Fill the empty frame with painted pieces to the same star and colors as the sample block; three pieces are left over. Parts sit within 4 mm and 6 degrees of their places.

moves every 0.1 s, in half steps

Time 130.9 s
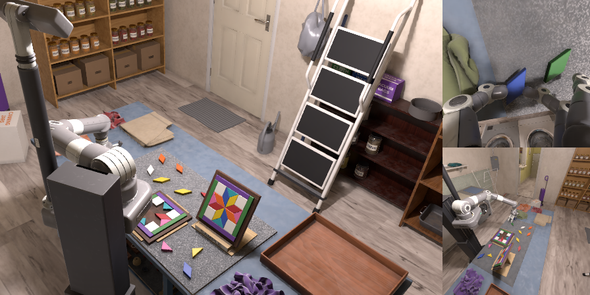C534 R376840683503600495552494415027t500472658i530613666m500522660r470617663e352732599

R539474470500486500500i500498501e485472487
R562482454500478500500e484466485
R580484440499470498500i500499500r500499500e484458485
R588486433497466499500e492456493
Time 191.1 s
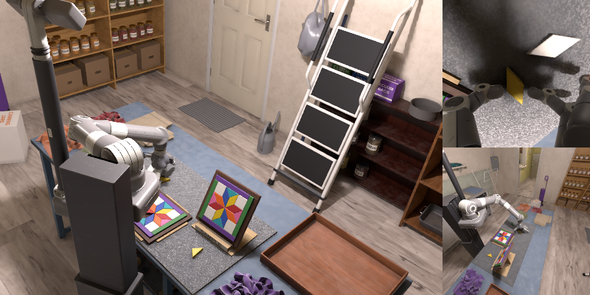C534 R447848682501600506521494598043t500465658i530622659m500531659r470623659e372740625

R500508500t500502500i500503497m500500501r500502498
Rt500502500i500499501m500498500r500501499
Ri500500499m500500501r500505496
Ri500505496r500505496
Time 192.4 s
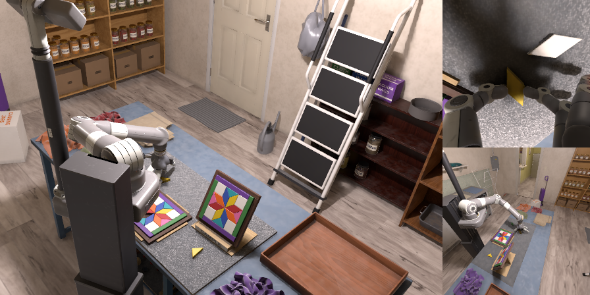C534 R447849682501600506521494598027t500472658i530623659m500523661r470622659e373741625

Rt500502499i500496503m500496498r500497503
Ri500498501r500498502
R502496499i500501499
R502490499r500498502
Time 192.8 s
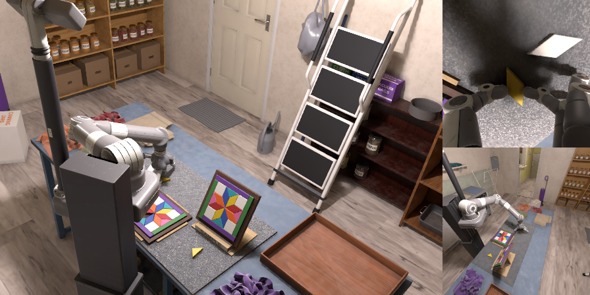C534 R447849682501600506521494598027t500472658i530613667m500522660r470618663e373741625

R500480500i500504497
R498464501
R498452496500498500500e487474495
R498460477
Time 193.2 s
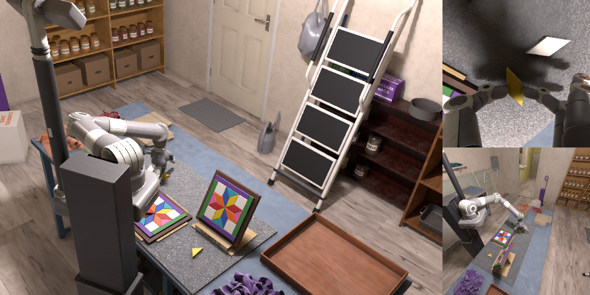C534 R446843682501600506521494598027t500472658i530615666m500522660r470617664e371736625

R494476452500496500500
R488484424500494500500
R485484401499492498500e454480460
R483488391497490499500e451484455
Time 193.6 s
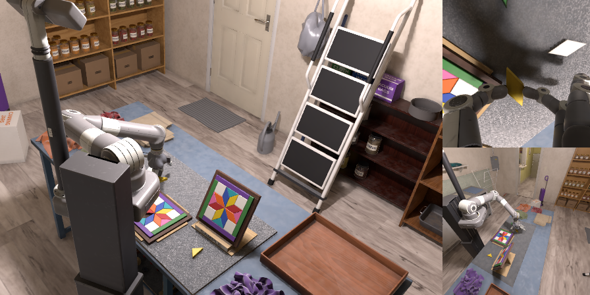C534 R444836666501600507516493598027t500472658i530615665m500522660r470617664e362731618

R484494388498490501500e457486457
R484498390498492501500e462486458
R484500390498492501500e466496457
R482506389498490501500
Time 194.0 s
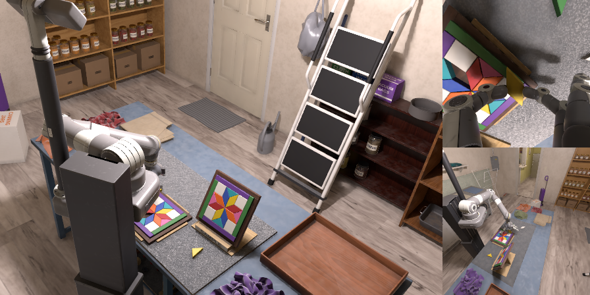C534 R440835644501600507510493599027t500472658i530615665m500522660r470617664e353728608

R483510391498492501500
R485512396498492501500
R488514406498492501500e478518459
R491520431497494499500e485526465
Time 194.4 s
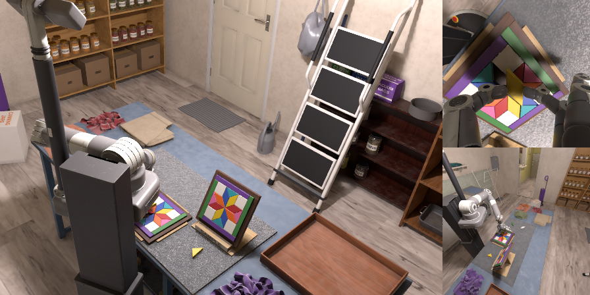C534 R436838618500600507502493600027t500472658i530615665m500522660r470617664e346731597

R493522459e494522478
R496514482
R500504496498500501500
hold
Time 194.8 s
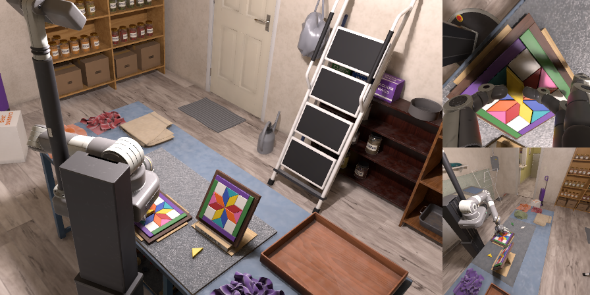C534 R435841612501600506501494600027t500472658i530615665m500522660r470617664e345734594

hold
R500504500
R499506498m500497500
R500508500
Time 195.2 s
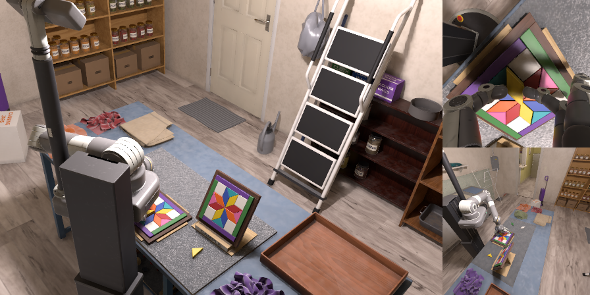C534 R435842612500600506501494600027t500472658i530615665m500522660r470617664e345734594

R500508500m500498499
R500508500i500503498r500501499
R500508500
R500506500
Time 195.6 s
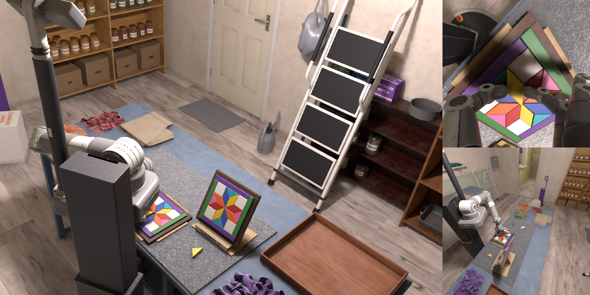C534 R435844612500600506501494600027t500472658i530617664m500522660r470617663e345736594

R497504499i500502498r500499501
R499504498500502500500
Ri500500499r500499500
Ri500497502r500502498
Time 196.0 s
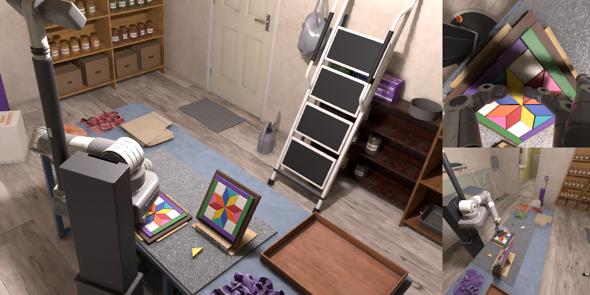C534 R435845612500600506502494600027t500472658i530618662m500522660r470616664e345736594

R500500500
Rr500499501
hold
Rt500501499r500498502
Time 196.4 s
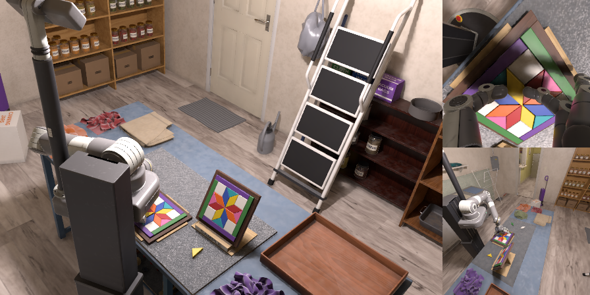C534 R435845612500600506502494600027t500472658i530615664m500522660r470617664e345736594

R500498500t500501500m500499500r500501499
R500496500t500499500m500501500r500502498
R500494500t500498500m500503500
R500494500t500496500m500504500r500501499
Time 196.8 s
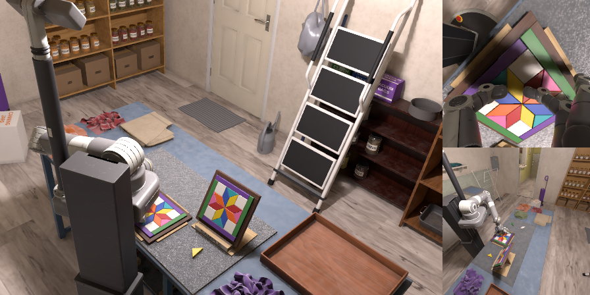C534 R435844612500600506502494600027t500472658i530615665m500522661r470614666e345735594

R500490500t500491501i500504497m500511500
R501482502t500493500i500507495r500504497
R509466514500506500500t500496500i500507494r500507495
R519450526500512500500i500505496r500513489
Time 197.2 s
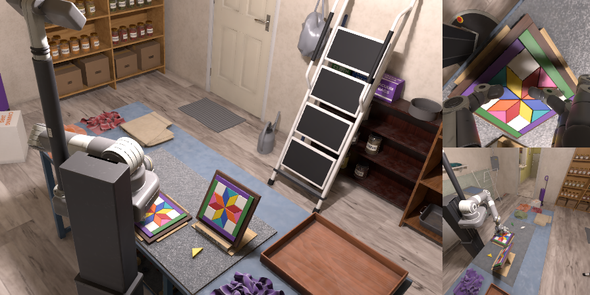C534 R436839613501600506504494600045t500465658i530622659m500533661r470615666e345731596

R531426541500520500500i500502498r500510492e519442544
R539406552500526500500i500505496e529430550
R542402555500528500500i500503497r500502498
R543404557500528500500r500501499
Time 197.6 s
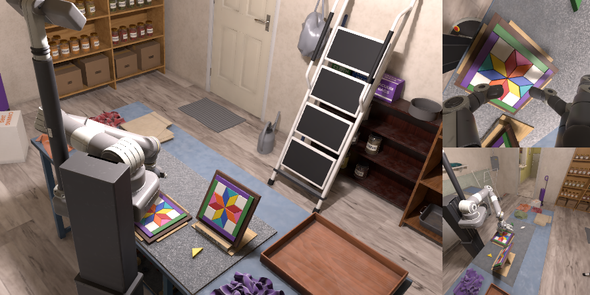C534 R444820624501600506522493597046t500464658i530624658m500534661r470623659e351716606

R540412556500526500500r500502498e535436536
R538424551500524500500r500503497e529454528
R527446538499518498500e519470515
R516468523499510498500e510484506
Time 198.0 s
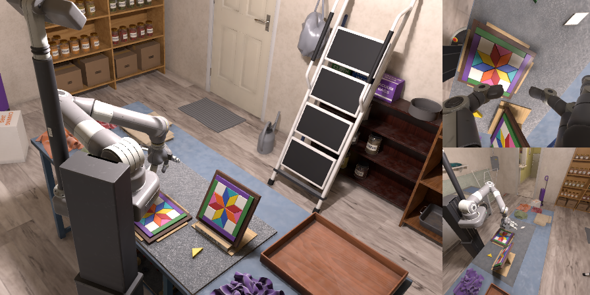C534 R452803634502600506539494592046t500464658i530625657m500534661r470622659e357704613

R507484510e506494504
Re503500501
R500500500500500500500
hold
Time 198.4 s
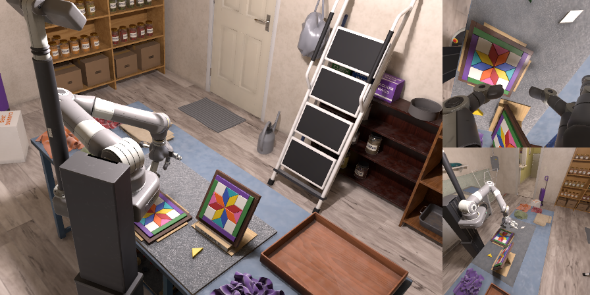C534 R453801636503600506540494591046t500464658i530625657m500534661r470622659e358704613

hold
hold
hold
hold
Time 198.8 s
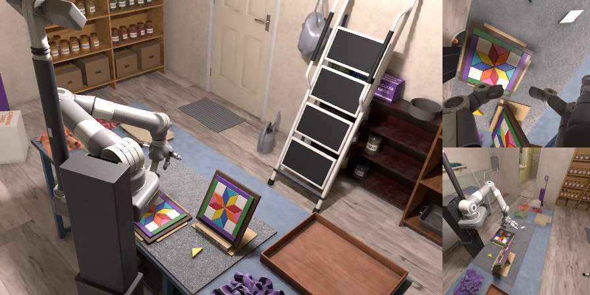C534 R452801636503600506540494591046t500464658i530625657m500534661r470622659e358704613

hold
hold
hold
hold
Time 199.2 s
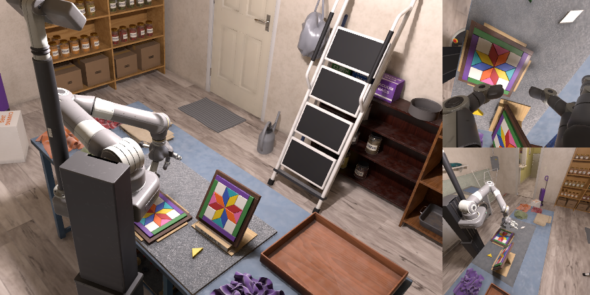C534 R452801636503600506540494591046t500464658i530625657m500534661r470622659e358704613

done
